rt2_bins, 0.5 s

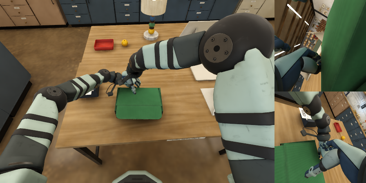R 534 39 172, -16 -9 -98, 83 52 -19, 81, tips 13 -11 103, 18 89 104, 4 90 105, -11 90 102. L 615 4 68, 19 -45 -87, 3 89 -45, 4, tips 13 -31 105, 18 -48 105, 3 -48 105, -11 -48 102. Base. Head 0 53. Camera 131 1 665, 60 0 -80, 0 -100 0

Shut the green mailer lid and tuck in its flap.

0 83 125 143 110 161 110 0 128 128 128 128 128 128 128 128 128 128 128 128 128 128 128 128 128 128 242 128 128 128 128 128 128 128 128 128 128 128 128 128 128 128 128 128
